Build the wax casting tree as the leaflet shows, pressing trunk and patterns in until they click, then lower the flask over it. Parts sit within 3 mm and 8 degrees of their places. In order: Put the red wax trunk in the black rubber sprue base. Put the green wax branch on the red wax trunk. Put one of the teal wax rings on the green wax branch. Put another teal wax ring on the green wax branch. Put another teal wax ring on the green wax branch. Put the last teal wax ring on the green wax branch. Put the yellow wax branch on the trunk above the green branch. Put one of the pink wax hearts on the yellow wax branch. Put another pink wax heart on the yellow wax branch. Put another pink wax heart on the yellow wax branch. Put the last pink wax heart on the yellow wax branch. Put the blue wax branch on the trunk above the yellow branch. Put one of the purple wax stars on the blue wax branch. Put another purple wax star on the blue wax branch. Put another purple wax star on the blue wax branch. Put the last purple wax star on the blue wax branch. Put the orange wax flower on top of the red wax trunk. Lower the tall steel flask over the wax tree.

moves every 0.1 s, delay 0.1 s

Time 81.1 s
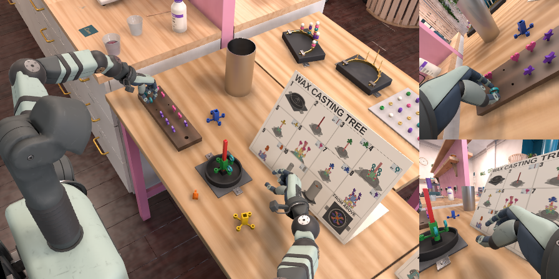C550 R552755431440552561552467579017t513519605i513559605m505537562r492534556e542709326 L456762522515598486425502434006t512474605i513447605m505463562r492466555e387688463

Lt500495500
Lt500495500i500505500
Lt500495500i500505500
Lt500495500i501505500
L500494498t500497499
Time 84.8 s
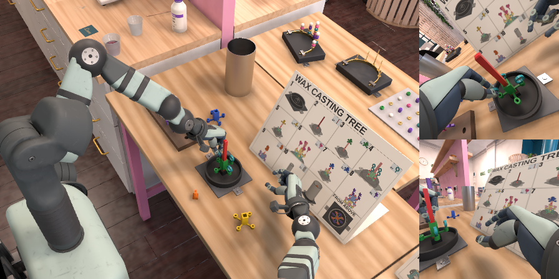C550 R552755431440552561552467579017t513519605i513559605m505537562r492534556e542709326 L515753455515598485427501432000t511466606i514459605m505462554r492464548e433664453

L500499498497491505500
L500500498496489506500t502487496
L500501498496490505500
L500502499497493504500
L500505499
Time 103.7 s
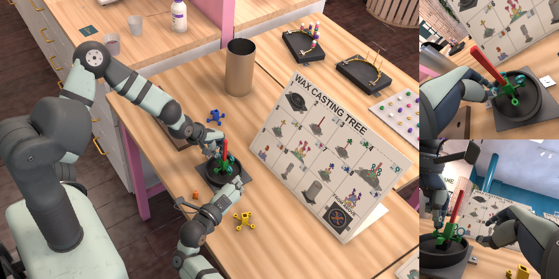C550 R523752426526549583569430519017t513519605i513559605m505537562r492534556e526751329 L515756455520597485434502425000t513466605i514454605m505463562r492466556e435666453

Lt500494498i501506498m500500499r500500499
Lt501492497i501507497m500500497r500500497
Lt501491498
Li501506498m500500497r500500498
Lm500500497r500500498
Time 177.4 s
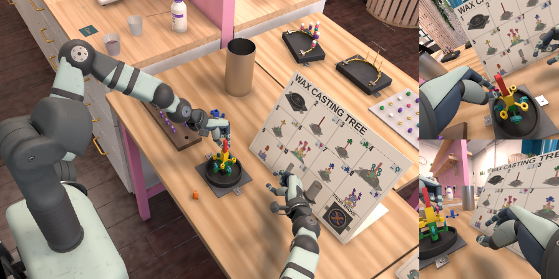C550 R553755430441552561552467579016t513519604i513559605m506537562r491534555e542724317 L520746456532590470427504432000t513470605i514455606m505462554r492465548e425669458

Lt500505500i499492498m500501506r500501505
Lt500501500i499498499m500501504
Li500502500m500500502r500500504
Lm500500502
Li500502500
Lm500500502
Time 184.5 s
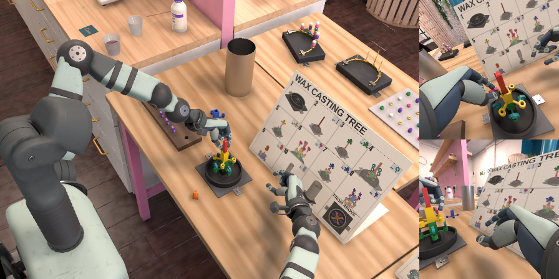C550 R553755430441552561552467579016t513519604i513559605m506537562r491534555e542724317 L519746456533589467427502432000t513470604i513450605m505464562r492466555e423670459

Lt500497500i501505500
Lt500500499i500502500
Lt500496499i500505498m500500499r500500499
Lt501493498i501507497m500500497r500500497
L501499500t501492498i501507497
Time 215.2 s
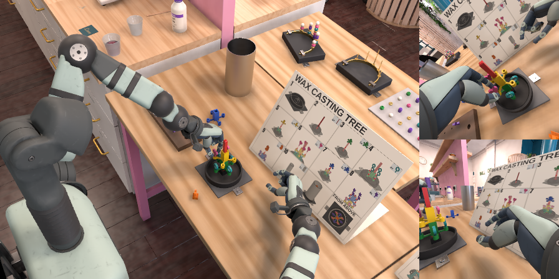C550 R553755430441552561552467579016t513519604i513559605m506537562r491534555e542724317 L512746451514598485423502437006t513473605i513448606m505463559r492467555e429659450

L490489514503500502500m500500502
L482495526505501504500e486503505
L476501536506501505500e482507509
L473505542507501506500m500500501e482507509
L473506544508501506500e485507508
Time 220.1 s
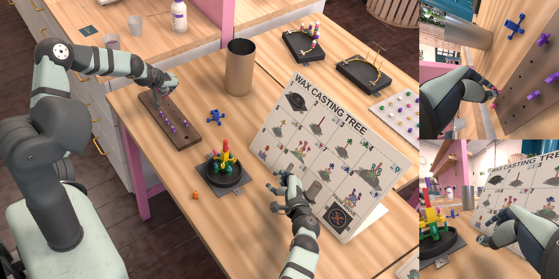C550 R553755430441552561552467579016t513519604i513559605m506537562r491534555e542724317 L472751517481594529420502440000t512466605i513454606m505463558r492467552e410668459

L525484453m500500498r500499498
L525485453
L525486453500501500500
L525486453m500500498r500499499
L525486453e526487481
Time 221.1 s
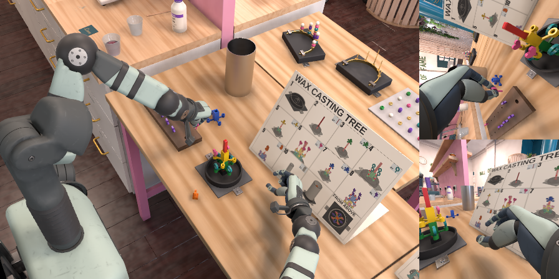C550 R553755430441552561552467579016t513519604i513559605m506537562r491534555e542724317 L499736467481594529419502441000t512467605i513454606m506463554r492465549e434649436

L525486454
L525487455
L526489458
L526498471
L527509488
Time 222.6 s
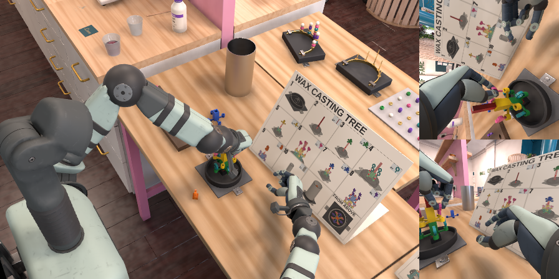C550 R553755430441552561552467579016t513519604i513559605m506537562r491534555e542724317 L526742447481594529418502442000t513467605i513454606m506463554r492464548e460656421

hold
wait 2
L497500501
hold
L498499501
hold
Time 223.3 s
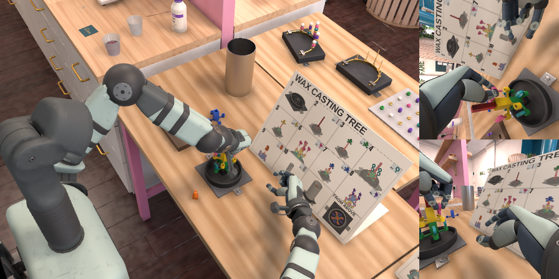C550 R553755430441552561552467579016t513519604i513559605m506537562r491534555e542724317 L526742447482594529418502442000t513467605i513454606m506463554r492464548e460656421

hold
L499500499502500499500
L499502498504500497500
L499503497505500497500
L499504498504500497500
L499506499
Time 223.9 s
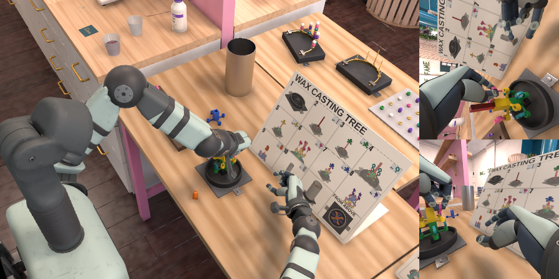C550 R553755430441552561552467579016t513519604i513559605m506537562r491534555e542724317 L526743447484593532419506442000t513467605i513454606m506463554r492464548e461656420

L499507500
L499505500
hold
hold
hold
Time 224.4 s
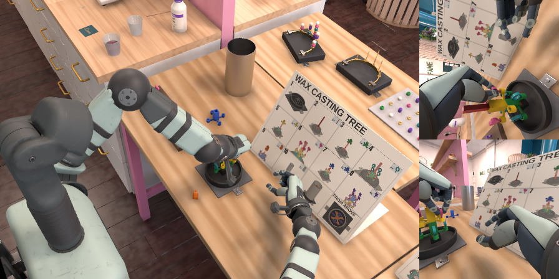C550 R553755430441552561552467579016t513519604i513559605m506537562r491534555e542724317 L526746447486593535419509442000t513467605i513454606m506463554r492464548e462658419

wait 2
L498500499t502493498i501507498
Lt500498499i500502499
Lt500501500i500500499
L499499500i500499500
Lt500501500
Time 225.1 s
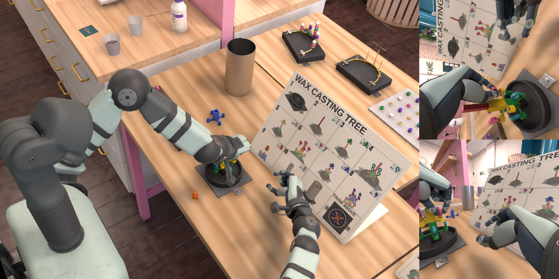C550 R553755430441552561552467579016t513519604i513559605m506537562r491534555e542724317 L526746446486593535419509442000t513468605i513453606m506463554r492464548e462658419

Li500499500
Lt500503500i499497500
Lt500506500i499494500m500500502r500501502
Li499496500m500502503r500501504
Lm500501506r500502505
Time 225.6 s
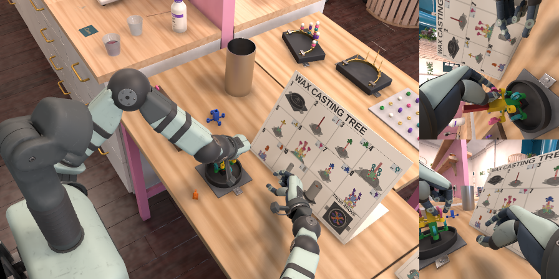C550 R553755430441552561552467579016t513519604i513559605m506537562r491534555e542724317 L526746447486593535419509442004t512472605i513448606m506463555r492465549e462658419

Lt500501500m500500504r500501504
Lm500500503r500501503
Lm500500502r500500502
L498496500
L498492500m500500502r500500501
L499489500m500499501
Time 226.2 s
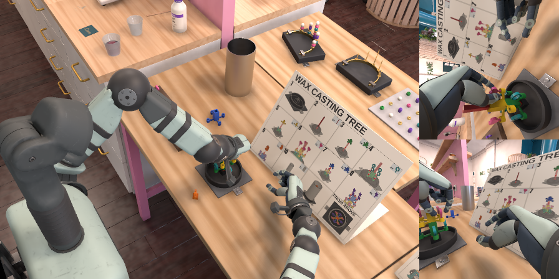C550 R553755430441552561552467579016t513519604i513559605m506537562r491534555e542724317 L526745447486593535419509442006t512474605i513447606m506464561r492466555e462657419

L499489500m500499501
L500492501497501499500
L500496502494501498500
L501498505490502496500
L502498506486503494500
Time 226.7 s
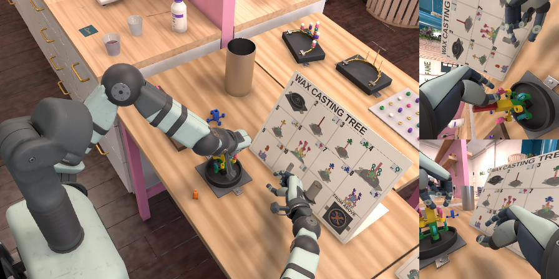C550 R553755430441552561552467579016t513519604i513559605m506537562r491534555e542724317 L527741447487594532418508443007t512474605i513447606m506463562r492466555e459655421

L502498507484503493500
L502498506484502493500
L501498505487502495500
L501498503492502497500
L500498501496501498500
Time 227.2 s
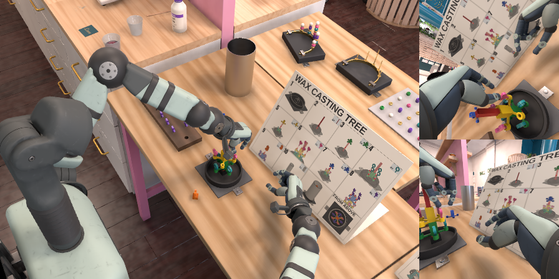C550 R553755430441552561552467579016t513519604i513559605m506537562r491534555e542724317 L529740449498600505416502446007t512474605i513447606m506463562r492466555e449656436

hold
L499499499
hold
hold
L499502499
L498504498499500500500
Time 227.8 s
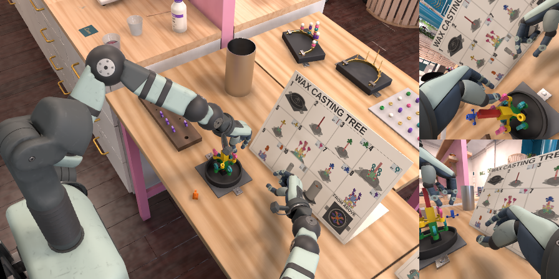C550 R553755430441552561552467579016t513519604i513559605m506537562r491534555e542724317 L529740449500600502416501446007t512474605i513447606m506463562r492466555e447657438

L498505498
L499506499
L499509499
L499512498
L498514499t501500500
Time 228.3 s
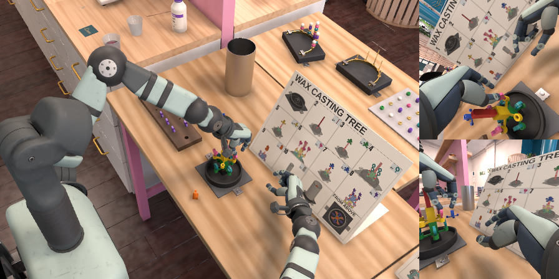C550 R553755430441552561552467579016t513519604i513559605m506537562r491534555e542724317 L529742449500600501416501446006t512474605i513447606m506463562r492466555e448658438

L498514500
L499514501t503502500
L499512502t503503501
L498506502t504503501
L498500502
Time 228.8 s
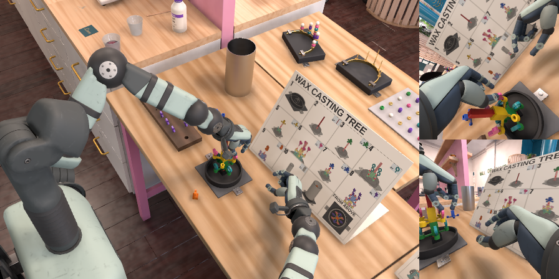C550 R553755430441552561552467579016t513519604i513559605m506537562r491534555e542724317 L529743448501600501416501446005t510473603i513447606m506463562r492466555e449659438

L498494501t504502501
L498490499
L498490498
Lt499499500
Lt498499500
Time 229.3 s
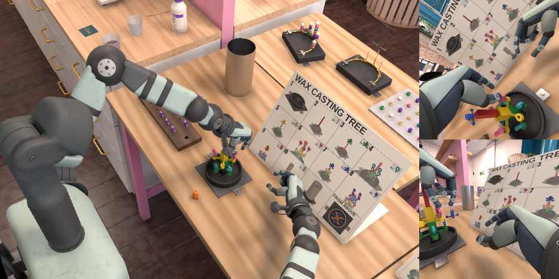C550 R553755430441552561552467579016t513519604i513559605m506537562r491534555e542724317 L529741449500600501416500446008t515475605i513447606m506463562r492466555e447657438

Lt498499500
L500500500
hold
hold
hold
hold
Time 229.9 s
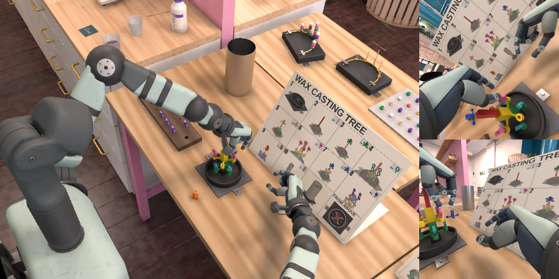C550 R553755430441552561552467579016t513519604i513559605m506537562r491534555e542724317 L529740449500600501416500446007t513474605i513447606m506463562r492466555e447657438

L498500499503499501500
L498500499505498503500
L497500497509498506500
L497501495512498508500e521500477
L497502495514497509500e525502473
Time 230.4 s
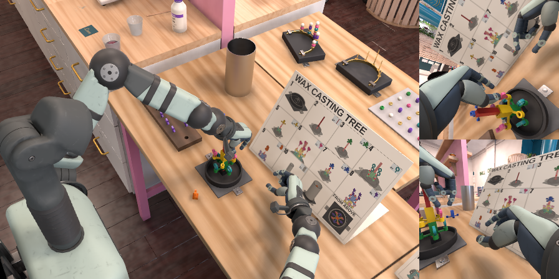C550 R553755430441552561552467579016t513519604i513559605m506537562r491534555e542724317 L528741449494599511417501444007t513474605i513447606m506463562r492466555e451656433

L496503496514496510500e526504471
L496505497511497508500
L497507497507499505500
L497509499504500502500
L498510500
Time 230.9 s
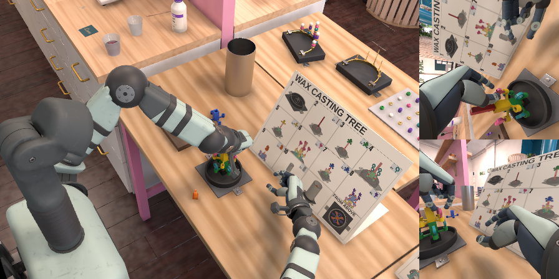C550 R553755430441552561552467579016t513519604i513559605m506537562r491534555e542724317 L527743447480594528419501441007t513474605i513447606m506463562r492466555e461657421

L498507500
L499502500
hold
Lt500498500i501504500
Lt500495500i501507500
Lt500495500i501507500
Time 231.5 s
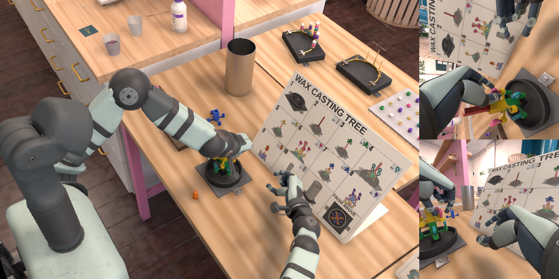C550 R553755430441552561552467579016t513519604i513559605m506537562r491534555e542724317 L527746447480594529419501441006t513474605i513448606m506463562r492466555e463658421

Lt500495500i501508499
Lt500495500
L499498500t500498499
L499496500t500494498i501507498m500500499r500500499
Lt500492497i501509497m500500497r500500497
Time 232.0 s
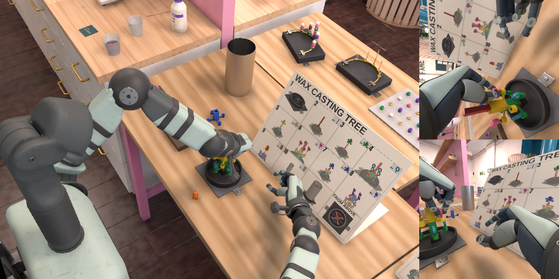C550 R553755430441552561552467579016t513519604i513559605m506537562r491534555e542724317 L527746447480594529419501441000t513470605i514455606m506463562r492466555e462658421

Lt500490497
Lt501490497m500500497r500500498
Lt501491497m500500497r500500498
Lr500500498
L498499500i502509497m500500497r500500498
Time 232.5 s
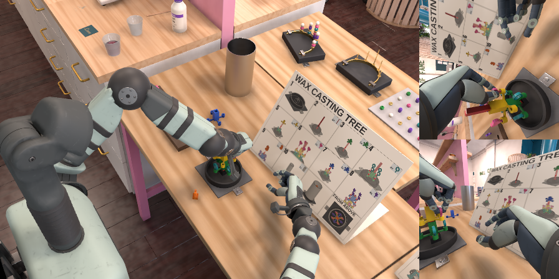C550 R553755430441552561552467579016t513519604i513559605m506537562r491534555e542724317 L527745447480594529419501441000t513469605i514456606m506463558r492466552e462658420

hold
Lm500500498r500499498
hold
L499500500
L499502499
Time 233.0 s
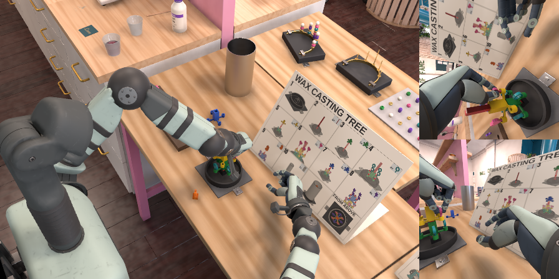C550 R553755430441552561552467579016t513519604i513559605m506537562r491534555e542724317 L527745447480594529419501441000t513469605i515456606m506463555r492465549e462658421

L499504499t500494498i500506498r500499499
L499503499t500498499i500502499r500499500
Lt501500500i500499500r500500501
Lt500501500r500501501
Li500499500r500501500
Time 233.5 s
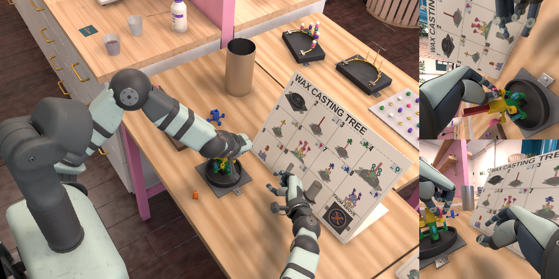C550 R553755430441552561552467579016t513519604i513559605m506537562r491534555e542724317 L527746447480594529419501441000t513470605i514455606m506463554r492465549e463659420

Lt500501500
Lt500503500i500497500
Lt500506500i499493500m500500502r500500502
L499499500t500504500m500500505r500501504
Lt500502500m500500505r500501505
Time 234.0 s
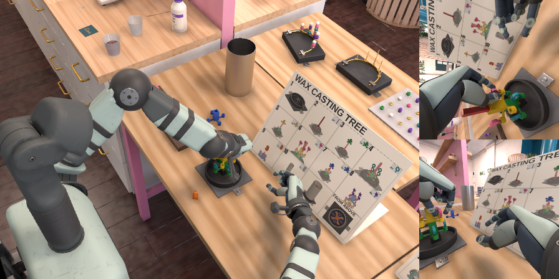C550 R553755430441552561552467579016t513519604i513559605m506537562r491534555e542724317 L527746447480594529419501441005t513475605i514450606m506463556r492466550e463659420

L499498500t500499500i499499500m500500504
L498491499m500501503r500500503
L497482498m499500502
L492469493501500501500
L486460487502500502500m500499501
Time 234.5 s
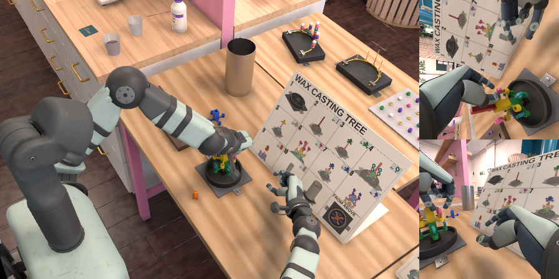C550 R553755430441552561552467579016t513519604i513559605m506537562r491534555e542724317 L526741446480593529419501441006t513474605i513448606m505464562r492466555e461657420

L481457487503500502500m500500501
L476460493504500503500
L473476510504499503500
L472493526504500503500
R499500501500500500500 L472507538503500503500
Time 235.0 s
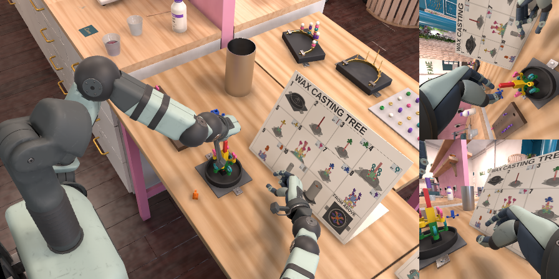C550 R553755430441552561552467579016t513519604i513559605m506537562r491534555e542724317 L515723446476590535420502441006t513474605i513448606m505464563r492466555e449645414

L472514543503500503500e490504527
L473516544504500503500e491507529
L473516543504500502500
L473516542503500502500
L473516542503500502500
